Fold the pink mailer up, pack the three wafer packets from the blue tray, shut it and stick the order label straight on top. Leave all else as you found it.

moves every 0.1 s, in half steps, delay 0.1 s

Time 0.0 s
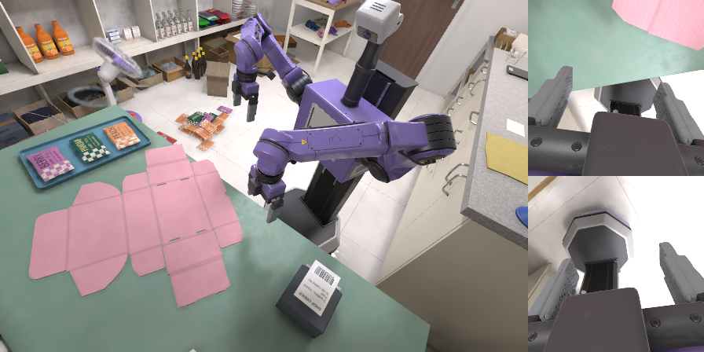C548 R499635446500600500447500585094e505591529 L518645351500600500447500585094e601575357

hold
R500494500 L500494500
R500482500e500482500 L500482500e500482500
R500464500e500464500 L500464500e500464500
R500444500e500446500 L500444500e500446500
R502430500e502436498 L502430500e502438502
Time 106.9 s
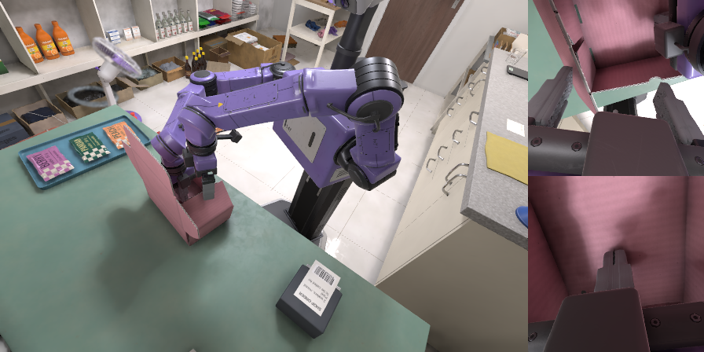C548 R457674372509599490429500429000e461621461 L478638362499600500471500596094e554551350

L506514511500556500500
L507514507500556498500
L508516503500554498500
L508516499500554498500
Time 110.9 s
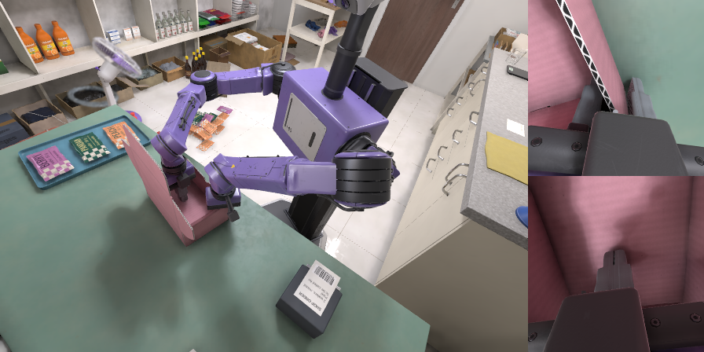C548 R456674372508599490429499429000e461621461 L491673358501600503597498523029e551573320

hold
hold
hold
L504512499501494496509
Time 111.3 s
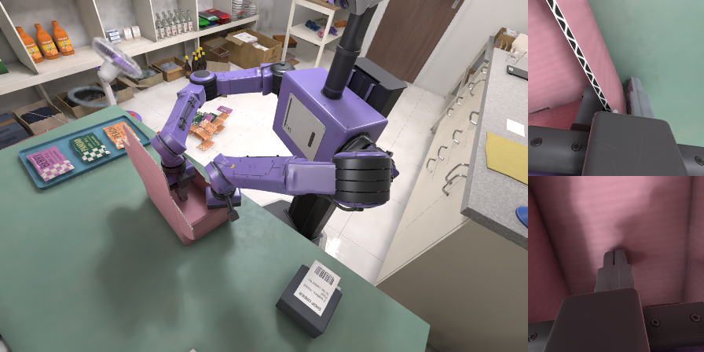C548 R456674372509599490429499429000e461621461 L492673358502600503598497521027e551573320

L500512498
L497512495
L495510495
hold
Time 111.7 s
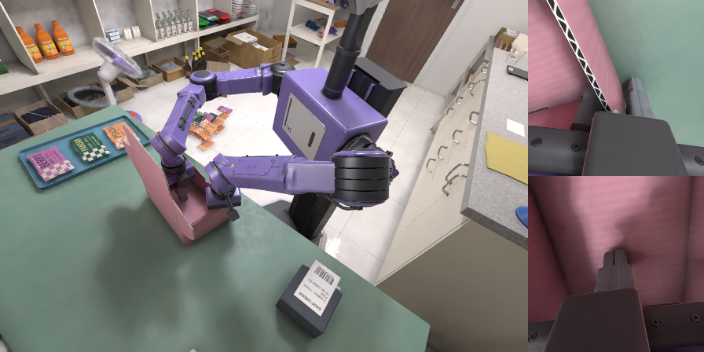C548 R456674372509599490429499429000e461621461 L492673358503600503597496523028e550573320

L497514495
L497518495
L497522495
L497526495503498496500
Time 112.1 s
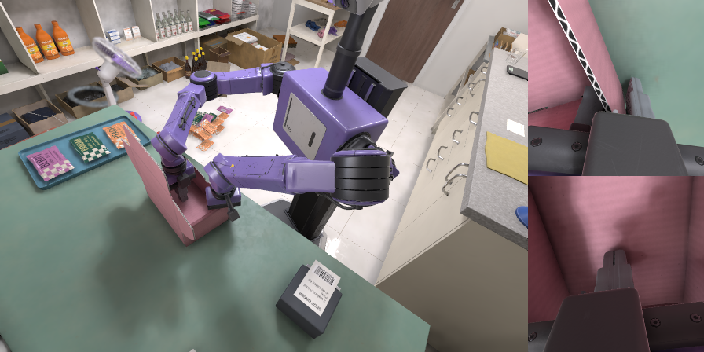C548 R456674372508599490429499429000e461621461 L492673358503600503597497523028e550573320

L502524498507498491500e492526487
L508518503515498484509
L511516508520498477500
L515512510522498473500
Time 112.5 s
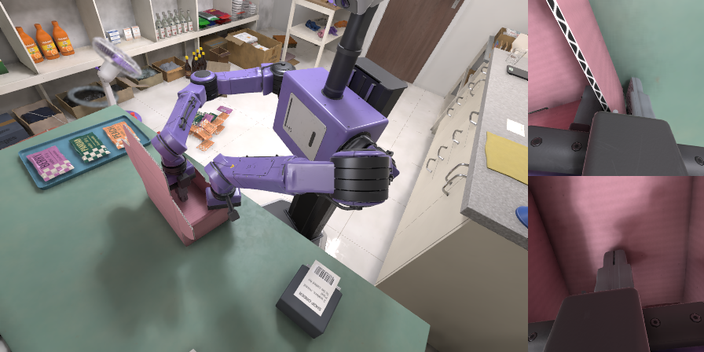C548 R456674372508599490429499429000e461621461 L492673358503600503597496523028e550574320

L511512508520498477500
hold
hold
hold
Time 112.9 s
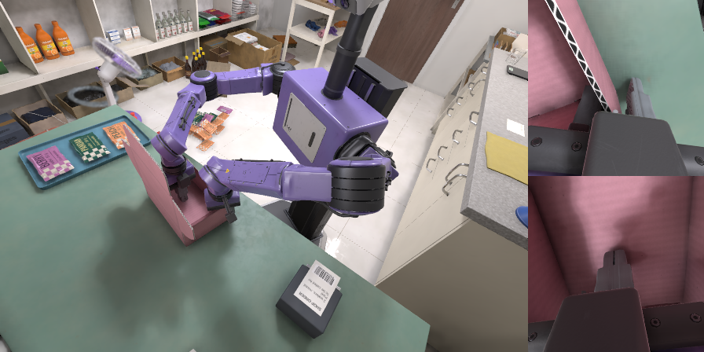C548 R456674372508599490429499429000e461621461 L493673360511599509597487522029e549576318

hold
hold
hold
hold
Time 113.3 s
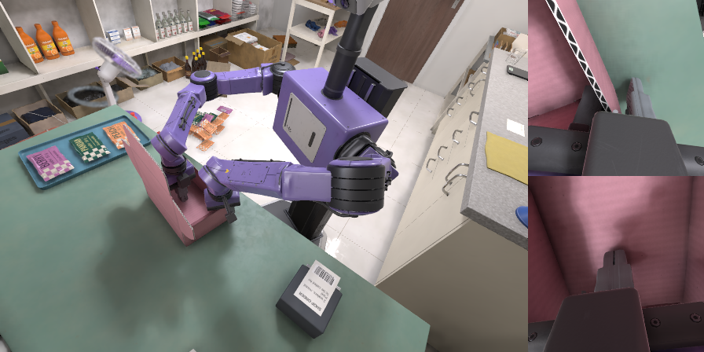C548 R456674372508599490429499429000e461621461 L493673360511599509597487522029e549576318

L502522500
L502530500
L502534500
L502536498
